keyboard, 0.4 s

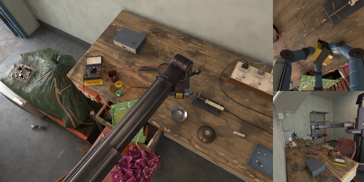R 116 948 486, 5 100 7, -10 7 -99, 40, tips 0 -18 145, 31 16 146, -28 16 146. Camera 1059, -9 88 46, 100 10 0

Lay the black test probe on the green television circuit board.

> d74 s70 e6 x15
